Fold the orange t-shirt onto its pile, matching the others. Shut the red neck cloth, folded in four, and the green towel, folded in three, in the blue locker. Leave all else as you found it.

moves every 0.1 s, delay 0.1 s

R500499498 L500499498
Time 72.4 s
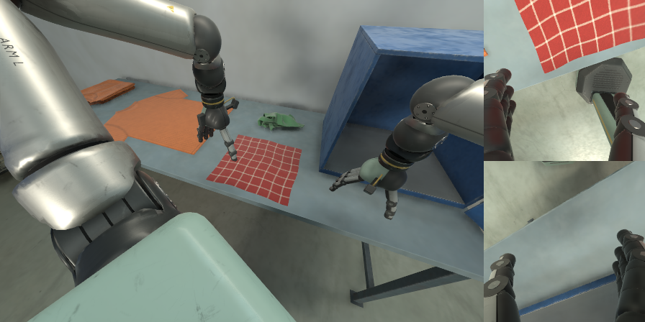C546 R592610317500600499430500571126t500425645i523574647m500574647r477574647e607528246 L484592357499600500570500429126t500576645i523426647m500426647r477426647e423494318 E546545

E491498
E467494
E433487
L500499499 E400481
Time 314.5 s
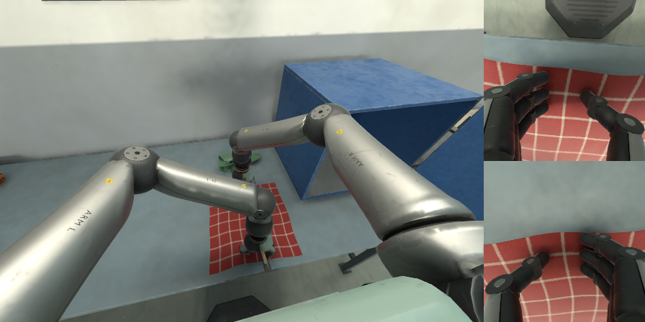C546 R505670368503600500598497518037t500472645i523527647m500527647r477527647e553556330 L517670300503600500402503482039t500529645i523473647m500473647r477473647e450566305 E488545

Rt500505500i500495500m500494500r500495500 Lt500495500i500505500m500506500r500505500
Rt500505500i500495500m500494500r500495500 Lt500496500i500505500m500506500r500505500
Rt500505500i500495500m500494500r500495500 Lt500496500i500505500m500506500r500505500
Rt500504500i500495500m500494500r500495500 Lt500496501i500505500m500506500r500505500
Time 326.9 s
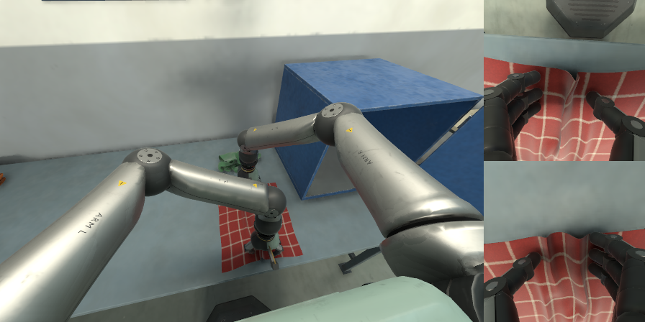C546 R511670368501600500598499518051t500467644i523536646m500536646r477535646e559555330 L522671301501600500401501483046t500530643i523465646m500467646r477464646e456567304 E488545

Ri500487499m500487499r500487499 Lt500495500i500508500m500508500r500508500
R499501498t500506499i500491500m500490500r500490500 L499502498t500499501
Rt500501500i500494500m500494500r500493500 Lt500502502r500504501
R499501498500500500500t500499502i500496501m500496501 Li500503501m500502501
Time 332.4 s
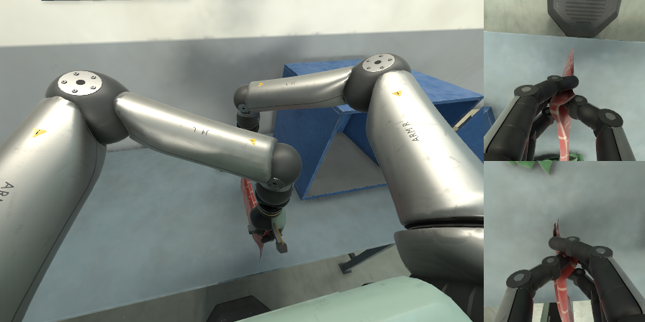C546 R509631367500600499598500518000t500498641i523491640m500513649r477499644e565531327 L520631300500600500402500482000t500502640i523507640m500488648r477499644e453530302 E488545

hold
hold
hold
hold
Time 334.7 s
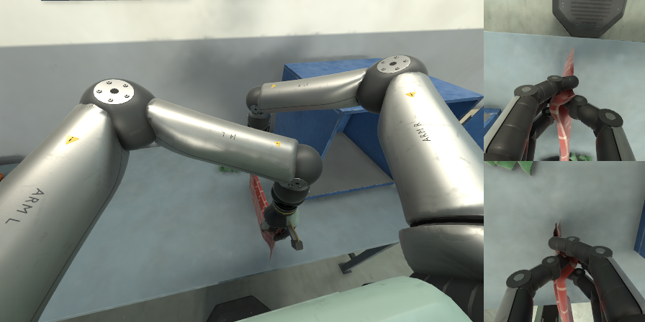C546 R519634369500600500598500518000t500498641i523491640m500513649r477499644e572532326 L531634303500600500402500482000t500502640i523507640m500488648r477499644e463533301 E488545

R504512501501500499500 L504514499500500498500
R499513500501501498500 L499514498
R494514499501501498500 L495514497500500498500
R493513499501500498500 L494514497501500497500
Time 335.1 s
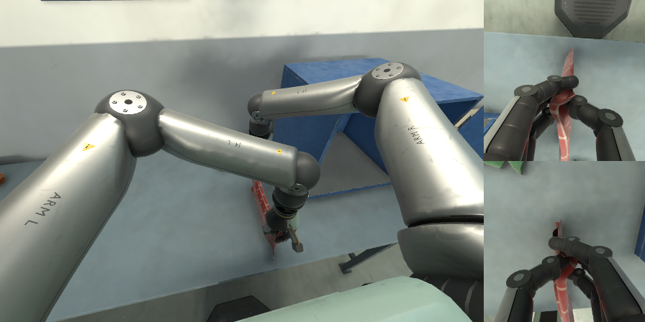C546 R519640369502600500598498517000t500498641i523491640m500513649r477499644e571535327 L531640303501600500402501482000t500502640i523507640m500488648r477499644e463538302 E488545

R492513498501500497500 L493514497501500497500e490506503
R490511498501500497500 L491513496500500497500e488506503
R488510498501500497500 L489511496500500497500
R488510498501500497500 L488510496501500496500
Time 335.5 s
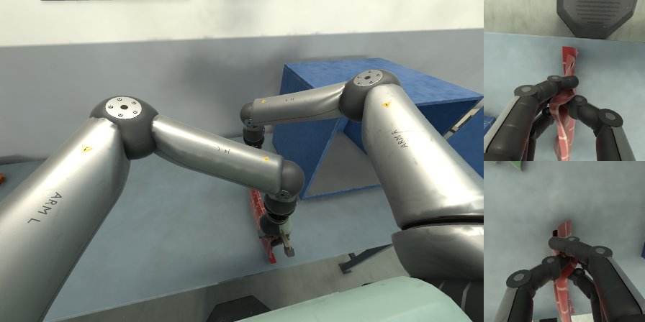C546 R515646368507600501598493518000t500498641i523491640m500513649r477499644e565539328 L527646302506600501402506483000t500502640i523507640m500488648r477499644e458540303 E488545

R486509498501500497500 L486510496501500496500
R486508498501501497500 L486509495501500497500
R486507497501501497500 L486508496501500497500
R487507498502500497500 L487508496500499497500
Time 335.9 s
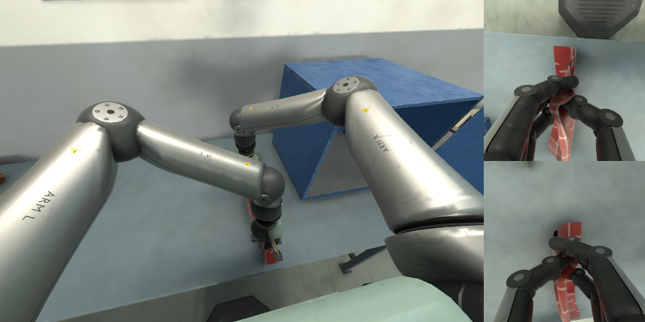C546 R511649368511599502598489517000t500498641i523491640m500513649r477499644e557542329 L522649301510599502402511483000t500502640i523507640m500488648r477499644e450543305 E488545

R486507498502500497500 L486509495500500497500r500508496
R486508498501500497500 L487509495501500496500
R486508498501500497500 L487509496
R486509497501500497500 L486510496500500497500
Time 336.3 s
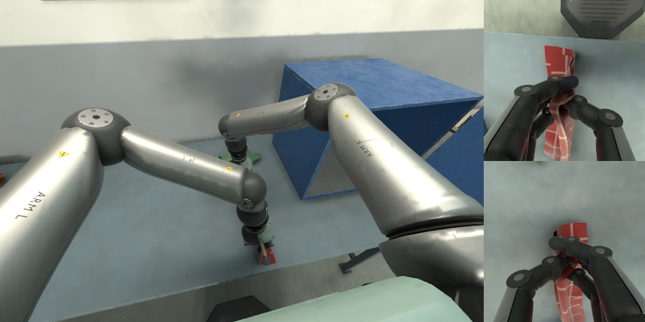C546 R504654367515599503597484517000t500498641i523491640m500513649r477499644e548545329 L516654300515599503403515483000t500502640i523507640m500488648r477500644e442546305 E488545

R487509497501500497500 L488510495500500496500
R488509498501500497500 L488510495501500497500
R488509498501500497500 L488510496501500497500
R488509498501501497500 L487510496500500497500e482508498
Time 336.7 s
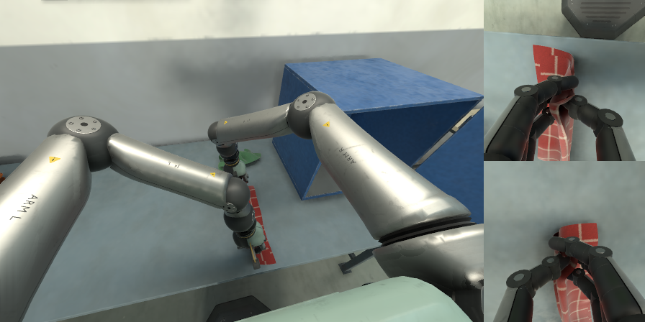C546 R499658365520598504596480517000t500498640i523491640m500513649r477499644e539549327 L511658299520598503404520483000t500502640i523507640m500488648r477500644e434550305 E488545

R487508498501501497500 L487511496500500497500e480507497
R487508498501500497500 L487511496501500497500e482508497
R487509498501500496500 L487510495501500497500
R487508498502500496500 L488509496501500496500
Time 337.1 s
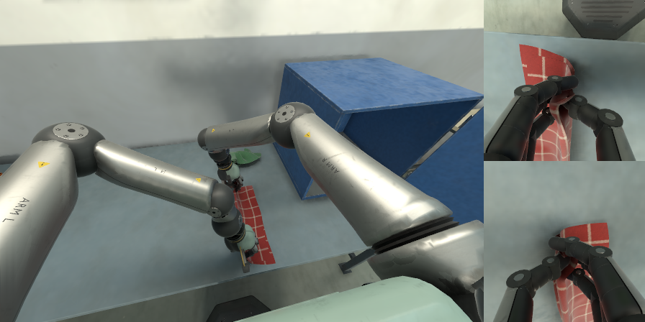C546 R494662365524597504595476517000t500498640i523491640m500513649r477499644e529554324 L506662298524597504404524483000t500502640i523507640m500487648r477500644e426553303 E488545

R488509497502500496500 L487510495500500496500
R488507498501500497500 L487509496500500497500
R489506499501500497500 L489508496501500497500
R492505499501500497500 L491507496501500497500
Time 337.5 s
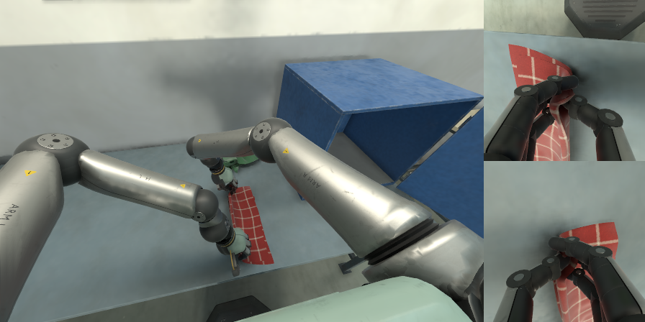C546 R489666364530595505594470517000t500498640i523491640m500513649r477499644e519561319 L501666297529596505406530483000t500502640i523507640m500487648r477500644e418556301 E488545

R494503499 L494504497
R497501499 L497503498500500499500
R500500500 L499502498
R501499500501500500500
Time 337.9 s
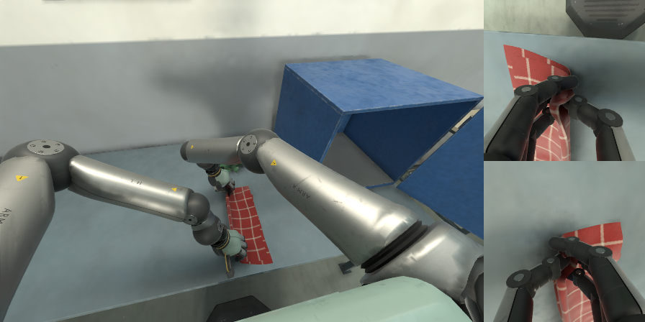C546 R487667364530595505594469517000t500499640i523491640m500513649r477499644e515564316 L499667297531595505406531484000t500502640i523507640m500487648r477500644e414558300 E488545

hold
R501498500
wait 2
R501498500r500491495 L500501498500499501500t500484490i500499500m500523490
R501498500500500502500t500504497i500512504m500488494r500503500 L499500497500499502500t500496497i500488504m500511495r500496500
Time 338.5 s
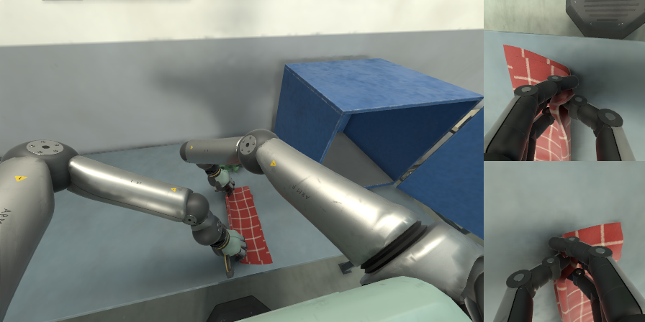C546 R487667364531595506594469517000t500499640i523491640m500513649r477499644e515563316 L499667297531595505406531483000t500502640i523507640m500487648r477500644e415558300 E488545

R500498499500500504500t500478504i500535508m500512498r500522503 L498500497499500504500t500522504i500469507m500488499r500480503
R500497499500501505500t500462505i500548506m500527498r500537503 L498500498499500505500t500538505i500456506m500472498r500465503
R499498498499501506500t500461505i500539503m500529499r500534502 L498500499499500506500t500539505m500471499r500462502
R498498497498500506500t500470501i500524499m500522499 L497499499499500506500t500530501i500478500m500479499
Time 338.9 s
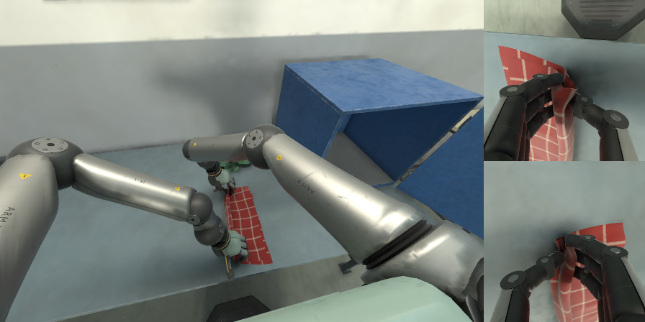C546 R486667364525597505595474516032t500478645i523526648m500528648r477523647e520561320 L498667296525597504405525483033t500523645i523475647m500472648r477476647e419556301 E488545

R496498497498500506500i500511499r500515499 L496499498499500507500t500516499i500488499m500490499r500487499
R496497498499500507500t500492499r500508499 L494499498499500507500
R496498498499500507500 L494499498499500507500t500503500e514493504
R495498498499500507500t500499500 L494499498499500507500
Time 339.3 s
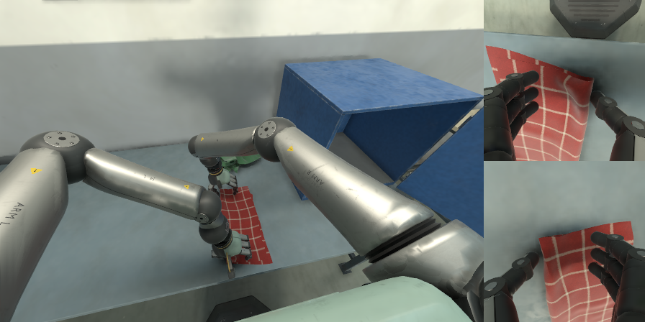C546 R484666363515599503597485517070t500456645i523542646m500543647r477542647e527559323 L495667296514599502403514482069t500544645i523458646m500458646r477458646e424554303 E488545

R494498497499500507500 L494498499499500507500
R494498497499500506500 L494498499499500506500
R493498498499500506500 L494499498499500505500
R493498498499500506500 L493499497499500506500
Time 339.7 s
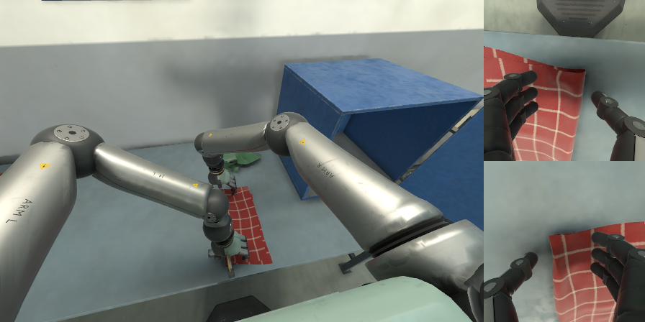C546 R481666362506600501598493517070t500455645i523543646m500543647r477543646e532558325 L492667295506600501402506482070t500545645i523457646m500457646r477457646e429552304 E488545

R494499497499500505500 L493499497499500506500
R494499497499500505500 L494499498499500506500
R493498498499500505500 L493499498500500505500
R493499497499500504500 L493499497500500504500
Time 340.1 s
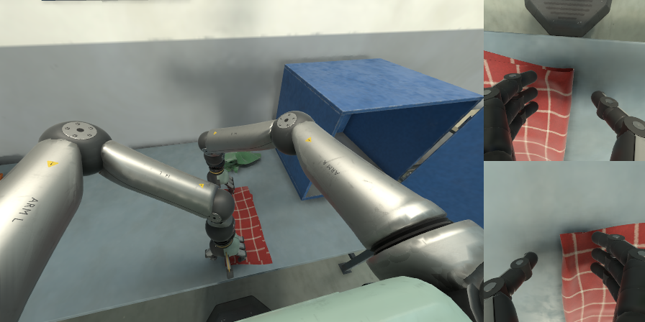C546 R477666362498600500598502517070t500455645i523543646m500543647r477543646e535558326 L489666295497600499402497482070t500545645i523457646m500457646r477457646e432551304 E488545

R493499497500500503500 L493500497
R493499497500500502500 L493500498499500502500
R493499498500500502500 L492499498499500502500
R493499497500500502500 L493499498500500502500
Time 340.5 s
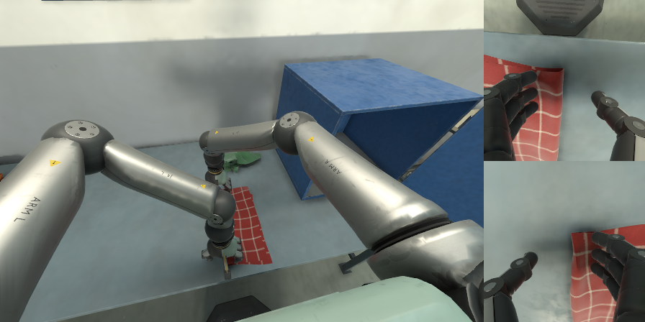C546 R474666361494600499598506517070t500455645i523543646m500543647r477543646e535559326 L486666294494600498402494482070t500545645i523457646m500457646r477457646e432550304 E488545

R494499497500500502500 L493500497500500502500e500495500
R493499497500500502500 L493500497500500503500e502497500
R493499498500500502500 L493499497e499498500
R493499498499500503500 L493499497499500502500e497498500
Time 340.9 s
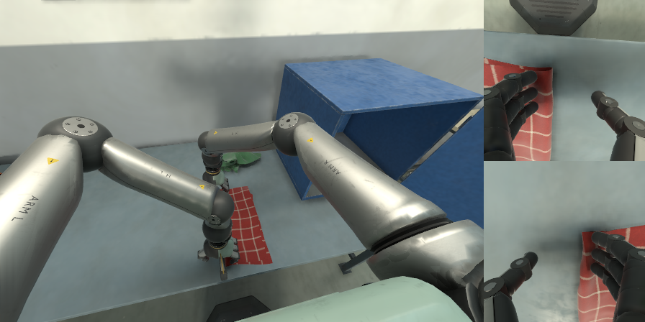C546 R471666360491600499598509517070t500455645i523543646m500543647r477543646e534559326 L482666293490600498402490482070t500545645i523457646m500457646r477457646e432549304 E488545

R493499498 L493500498500500502500
R494501496500500502500 L493501497500500502500
R494498498500500502500 L494498498500500502500
R496499498 L495499498
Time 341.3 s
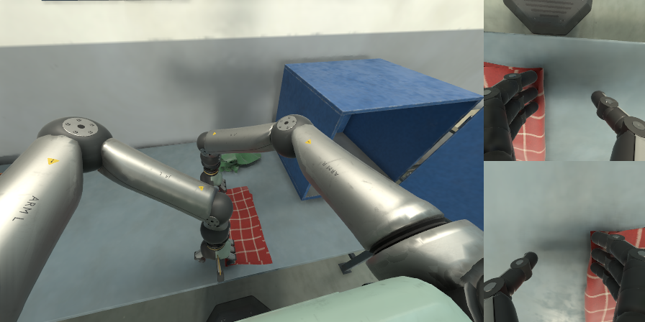C546 R468666360488599498598512517070t500455645i523543646m500543647r477543646e534560325 L479667293488599498402487482070t500545645i523457646m500457646r477457646e432549304 E488545

R497499498500500501500 L497500498500500501500
R498499498 L498500499
L499499499
L500499499
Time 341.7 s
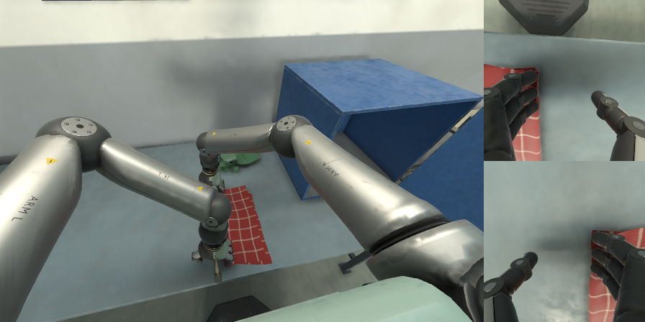C546 R467666360487599498598513517070t500455645i523543646m500543647r477543646e533560325 L478667292487599498402487482070t500545645i523457646m500457646r477457646e432549304 E488545

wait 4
L501499499
R501499499
hold
hold
hold
R500494498t500497500i500504500m500503500r500503500 L500495499t500503500i500496500m500496500r500496500
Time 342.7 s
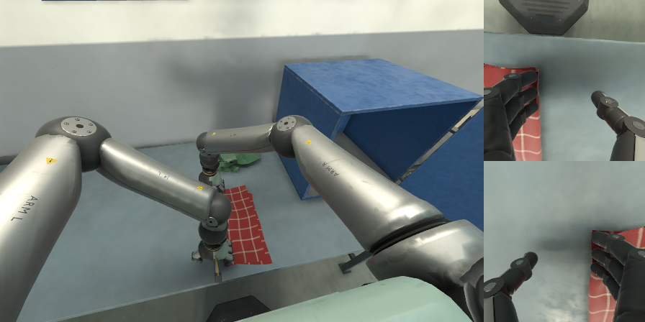C546 R467666360487599498598513517070t500455645i523543646m500543647r477543646e534560325 L478667292487599498402487482070t500545645i523457646m500457646r477457646e432549304 E488545

R500489498t500493500i500507500m500506500r500507500 L500488499t500507500i500493500m500493500r500493500
R500482499500500499500m500506500 L499481499500500499500
R501476499 L498476500500501499500
R501474498500504498500i500502500 L498475502500504498500i500498500
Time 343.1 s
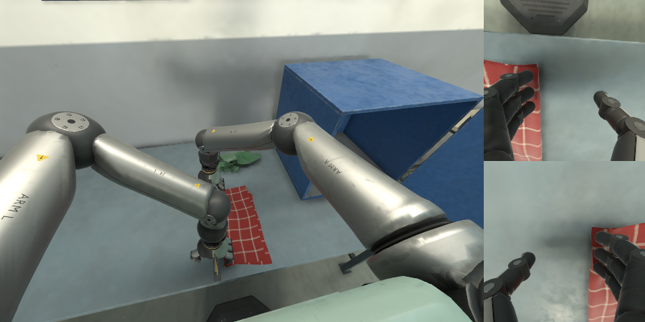C546 R467659359488599498598512517081t500450645i523549647m500549647r477549646e534556326 L478659293488599498402488483082t500551645i523451646m500451647r477451646e429543303 E488545

R503476498500508498500 L498477502500508498500
R506481497500512498500m500501500 L499482504500512498500
R511485498500515498500 L500487506500515499500e494485496
R515488497499516499500 L500489508499516499500e496487496
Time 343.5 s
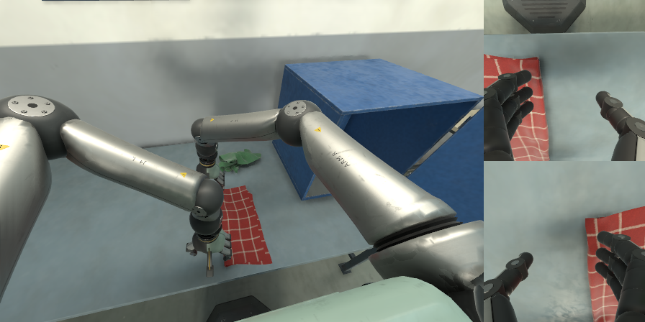C546 R469651359490600500599510503083t500449645i523550647m500549647r477549646e538551327 L477652294491600499401491496083t500552645i523450646m500451646r477451646e426536301 E488545

R519489496499516499500 L500490510499516499500e495489496
R522489495499516499500 L500491512500516499500
R524490494500516499500 L499492512500516499500
R525492494500516498500 L499493513500516498500
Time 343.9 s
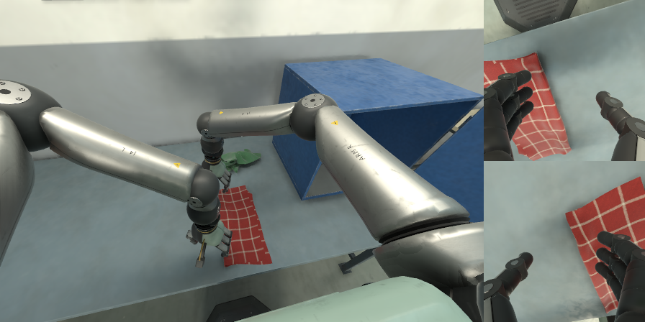C546 R478646357492600501597508476083t500449645i523550647m500550647r477549646e548549329 L477647300492600500403492524083t500552645i523450646m500451646r477451646e423531299 E488545

R526493494499516498500 L500493514500516498500
R526493493499516499500 L500494514500516499500
R525494493499516499500 L500495513500516499500
R524495492499516498500e517493500 L500495513500516499500
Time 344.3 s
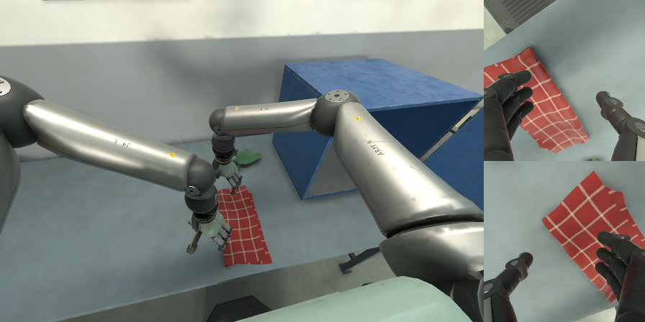C546 R488644355494600502589506455083t500449645i523550647m500550647r477549646e559548330 L477645306495600501411495544083t500552645i523450646m500451646r477451646e421529298 E488545

R521495491499515498500e513488499 L500495512500516499500
R518495490499516499500e514492499 L500495512500516499500
R517496489499516499500e514494499 L501495511500516499500
R516496489499516499500e511490498 L503495511500516499500
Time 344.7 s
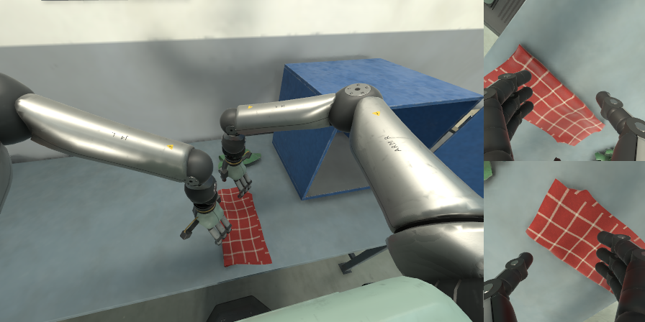C546 R498642351497600502574504433083t500449645i523550647m500550647r477549646e566544329 L477643312497600502426496567083t500552645i523450646m500451646r477451646e421527297 E488545

R516497488499516499500e512493498 L504495511499516499500
R516497485499516499500 L504495512499516499500
R516497484499516500500 L505496512500516500500e509495501
R515497483499516500500e514496497 L506497512500516500500e510495501
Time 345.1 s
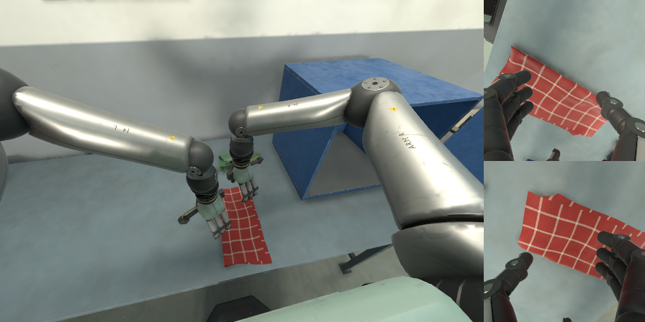C546 R504641346498600502558502418083t500449645i523550647m500550647r477549646e573542328 L478641317498600501442498582083t500552645i523450647m500451646r477451646e424524297 E488545

R515497482499516499500e510490497 L507496512500516499500e509496501
R514497480499516499500e511494497 L506496511500516499500
R513498480499515500500e513500497 L506497511499515500500
R512499482499513500500 L506498510499514500500
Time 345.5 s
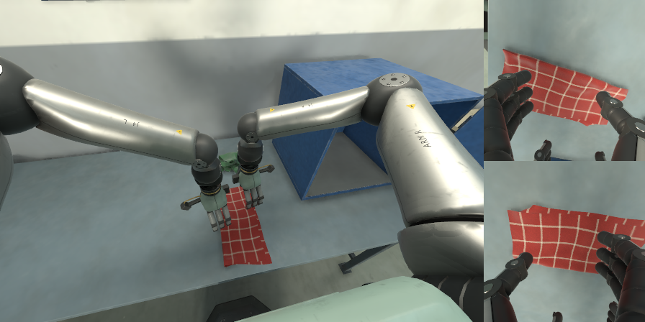C546 R511640339499600501536501407083t500449645i523550647m500550647r477549646e579539327 L481640323499600500464499593083t500552645i523450646m500451646r477451646e428523298 E488545

R510499486499511500500 L506498509500511499500
R506499489499508499500 L503499505500507499500
R503499492500505499500 L501499503500505500500
hold
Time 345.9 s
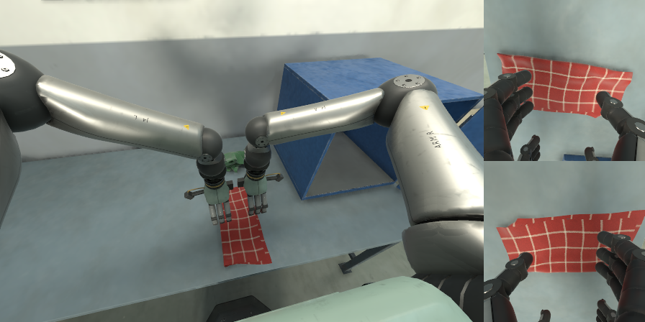C546 R514640333500600500521500402083t500449645i523550647m500550647r477549646e582540326 L483640326500600499478501598083t500552645i523450646m500451646r477451646e430522298 E488545

L500499499
hold
hold
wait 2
R499499498
